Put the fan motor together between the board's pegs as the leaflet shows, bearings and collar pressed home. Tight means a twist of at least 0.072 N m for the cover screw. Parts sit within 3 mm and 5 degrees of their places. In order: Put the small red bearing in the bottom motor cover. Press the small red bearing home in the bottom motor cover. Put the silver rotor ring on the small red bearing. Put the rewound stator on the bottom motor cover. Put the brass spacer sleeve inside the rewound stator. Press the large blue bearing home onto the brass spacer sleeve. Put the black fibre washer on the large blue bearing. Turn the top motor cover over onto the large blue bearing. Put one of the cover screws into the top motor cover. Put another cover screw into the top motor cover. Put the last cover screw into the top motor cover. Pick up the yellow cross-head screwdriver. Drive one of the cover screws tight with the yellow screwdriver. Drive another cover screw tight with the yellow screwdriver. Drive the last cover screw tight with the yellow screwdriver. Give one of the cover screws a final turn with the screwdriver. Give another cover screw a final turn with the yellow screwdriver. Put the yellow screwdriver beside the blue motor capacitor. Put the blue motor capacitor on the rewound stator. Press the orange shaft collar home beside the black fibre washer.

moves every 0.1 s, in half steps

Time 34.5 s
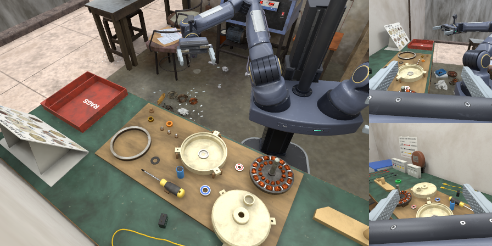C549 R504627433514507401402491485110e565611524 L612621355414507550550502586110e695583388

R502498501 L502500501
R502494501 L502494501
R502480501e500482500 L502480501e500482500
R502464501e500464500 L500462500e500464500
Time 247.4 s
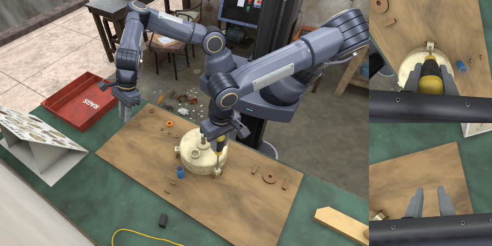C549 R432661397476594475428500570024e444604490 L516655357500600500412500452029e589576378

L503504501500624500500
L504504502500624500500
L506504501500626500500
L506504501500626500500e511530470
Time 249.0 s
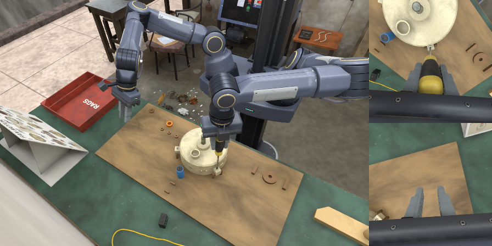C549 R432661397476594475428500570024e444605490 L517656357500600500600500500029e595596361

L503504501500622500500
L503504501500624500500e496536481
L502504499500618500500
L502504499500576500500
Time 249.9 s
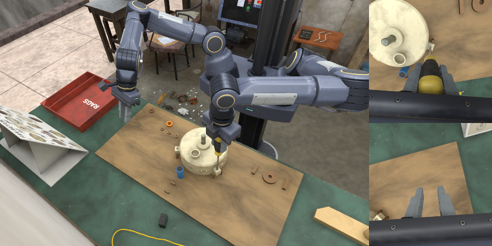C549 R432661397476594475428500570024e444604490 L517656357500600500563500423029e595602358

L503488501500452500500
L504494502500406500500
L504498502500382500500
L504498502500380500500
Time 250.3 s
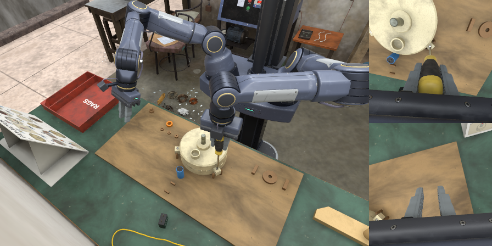C549 R432661397476594475428500570024e444604490 L517654357500600500595500469029e595598360

L501498502500380500500
L504498502500378500500
L504498502500376500500e499480513
L504496502500378500500
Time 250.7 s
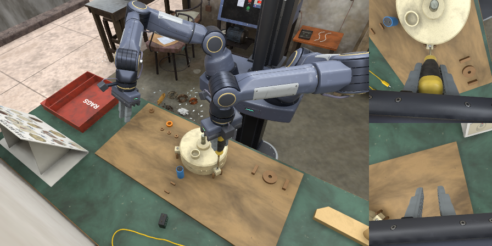C549 R432661397476594475428500570024e444604490 L517654357500600500585500553029e595593363

L501498502500378500500
L501498502500376500500
L502498503498376501500
L502498503498378501500
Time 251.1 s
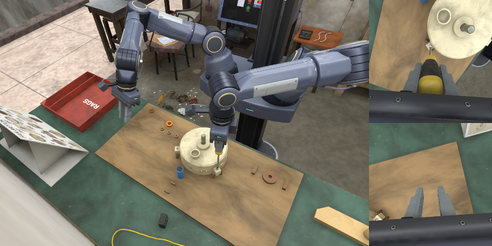C549 R431661397476594475428500570024e444604490 L517654357500600500513500599029e594587367

L501498502500378500500
L501498502500380500500
L501498502500378500500
L501498502500376500500
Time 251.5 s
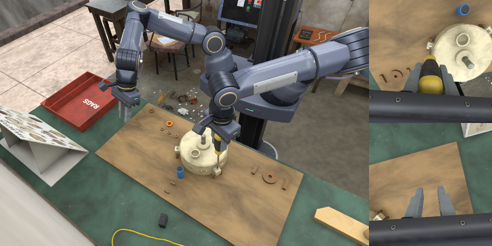C549 R431661397476594475428500570024e444604490 L517654357500600500433500574029e593582371

L500498500500376500500
L500496500498376501500
L501498502499378498500
L503498501500378500500
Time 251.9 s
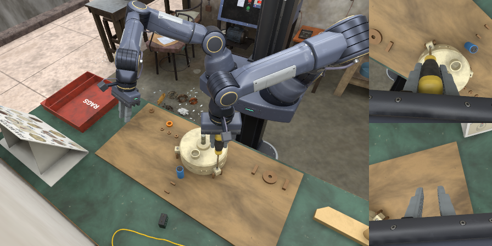C549 R432661397476594475428500570024e444604490 L516654357500600500400500495029e591578376

L502498499500376500500
L503498501500386500500
L501506502500426500500
L503510501500480500500
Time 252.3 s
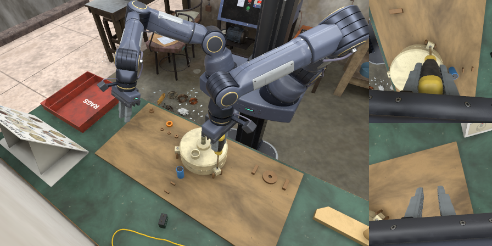C549 R431661397476594475428500570024e444604490 L516655357500600500431500428029e589575380

L503510501500544500500
L504504502500594500500
L504504502500620500500
L506504501500622500500
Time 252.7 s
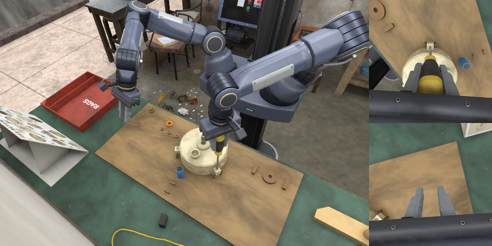C549 R432661397476594475428500570024e444604490 L516656357500600500404500473029e590577377

L506504501500622500500
L506504501500626500500
L504504499500624500500
L504504499500626500500e509532470
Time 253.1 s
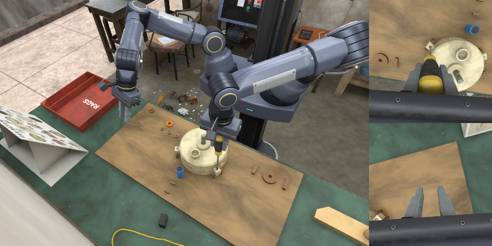C549 R432661397476594475428500570024e444604490 L517656357500600500418500557029e592581373

L504504499500624500500
L504504499500624500500
L504504499500626500500
L504504499500624500500
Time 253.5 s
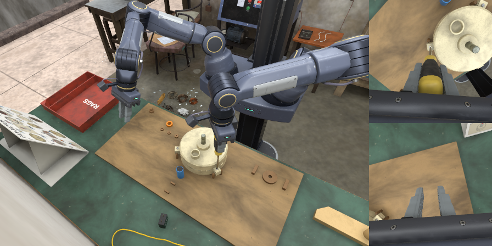C549 R432661397476594475428500570024e444605490 L517656357500600500480500598029e594587368

L504504499500624500500
L504504499500626500500
L504504499500626500500
L504504499500626500500
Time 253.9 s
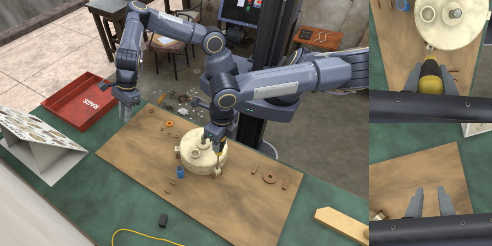C549 R432661397476594475428500570024e444605490 L517656357500600500571500570029e595592364

L502504499500624500500
L502504499500624500500
L502504499500626500500
L503504501500626500500
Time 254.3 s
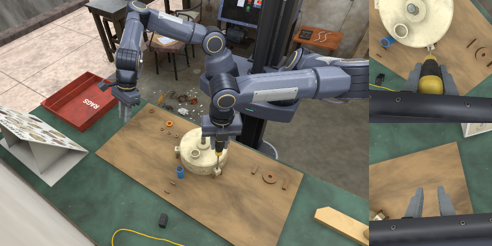C549 R432661397476594475428500570024e444605490 L517656357500600500599500490029e595597361

L503504501500626500500e495536482
L503504501500616500500
L503504501500576500500
L503504501500532500500
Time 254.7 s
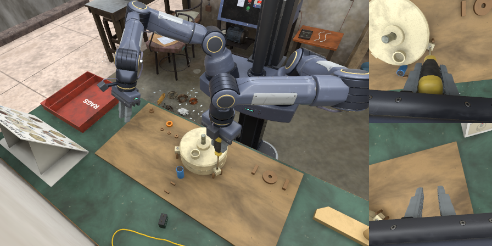C549 R432661397476594475428500570024e444605490 L517656357500600500566500425029e595602358

hold
hold
L503496501
L503490501500492500500
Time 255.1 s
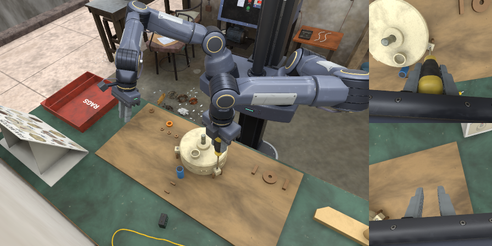C549 R432661397476594475428500570024e444605490 L517656357500600500564500423029e595602358

L503490501500452500500
L503494501500408500500
L504496502500382500500
L504496502500376500500
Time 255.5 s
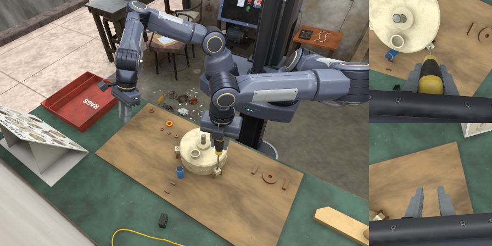C549 R432661397476594475428500570024e444605490 L517654357500600500598500479029e595598360

L504498502500378500500
L503498501500380500500e498482511
L503498501500378500500
L502498503500378500500
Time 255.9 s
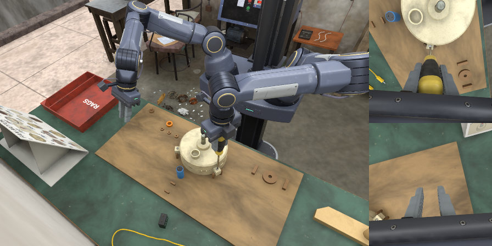C549 R432661397476594475428500570024e444605490 L517655357501600500579499562029e595593363

L502498503498378501500
L502498503498378501500
L502498503500380500500
L501498502500376500500
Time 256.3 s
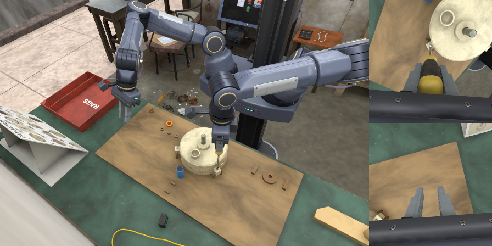C549 R432661397476594475428500570024e444605490 L517655357501600500503500600029e594587367

L501498502500376500500
L501498502498378501500
L501498502498378501500
L501498502500380500500
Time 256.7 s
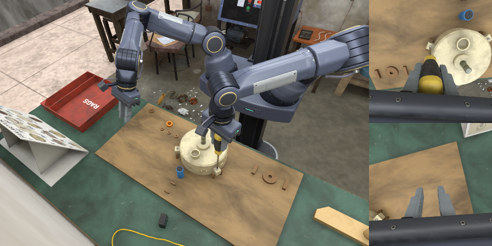C549 R432661397476594475428500570024e444605490 L517655357500600500425500566029e593582372

L503498501500378500500
L502498499500376500500
L501498502500378500500
L501498502500376500500
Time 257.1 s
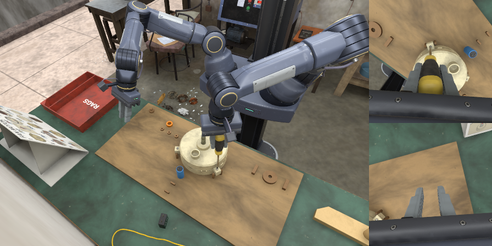C549 R432661397476594475428500570024e444605490 L516655357500600500401500484029e591578376

L501496502500378500500
L503498501500384500500
L502498499500428500500
L503498501500472500500
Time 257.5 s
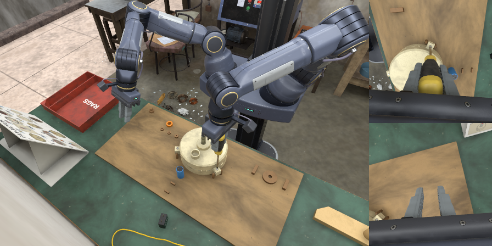C549 R431661397476594475428500570024e444605490 L516654357500600500431500428029e589575380

L503498501
hold
L503500501
L503506501
L503510501500508500500
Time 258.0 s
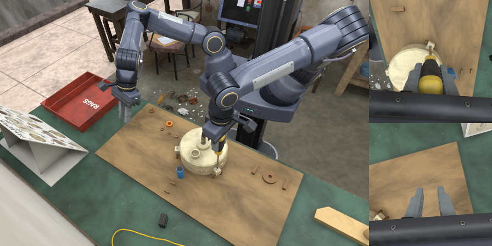C549 R432661397476594475428500570024e444605490 L516655357500600500432500426029e589575380

L503508501500550500500
L504504502500594500500
L504504502500618500500
L504504502500620500500
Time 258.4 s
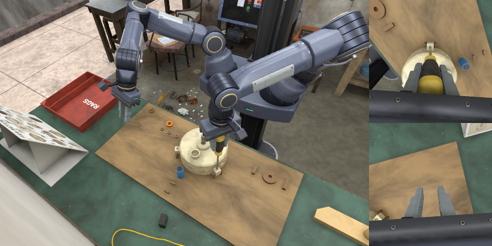C549 R432661397476594475428500570024e444605490 L516656357500600500408500462029e590577377

L504506502500624500500
L506506501500624500500
L506504501500622500500
L504504499500620500500e509530470
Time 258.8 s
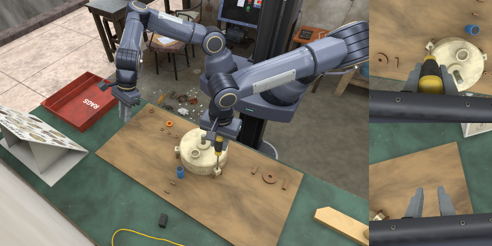C549 R431661397476594475428500570024e444605490 L516656357500600500417500556029e592581373

L504506499500620500500
L504506499500620500500
L504504499500608500500
L504504499500594500500
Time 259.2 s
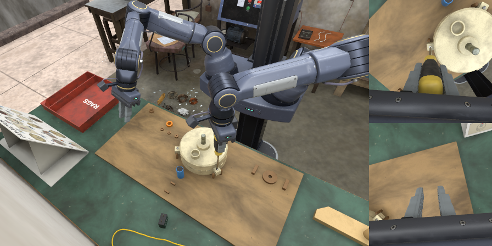C549 R432661397476594475428500570024e444604490 L517656357500600500485500599029e594586368

L504504499500580500500
L504504499500576500500
L503504501500574500500
L503504501500574500500
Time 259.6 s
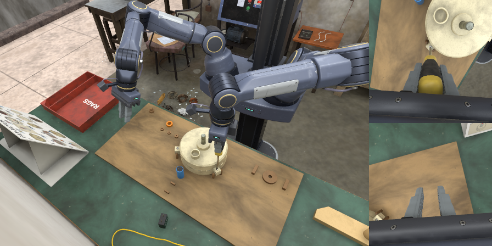C549 R432661397476594475428500570024e444604490 L517656357500600500539500592029e595590365

L503504501500576500500
L503504501500574500500
L503504501500574500500
L503504501500574500500
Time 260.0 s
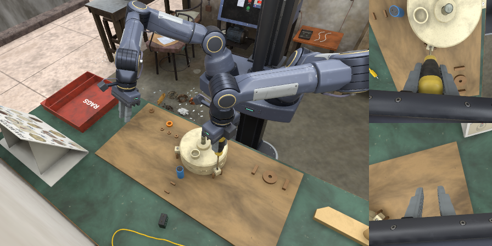C549 R432661397476594475428500570024e444604490 L517656357500600500580500560029e595593363

L503504501500574500500
L503504501500574500500
L503504501500574500500
L502504499500574500500
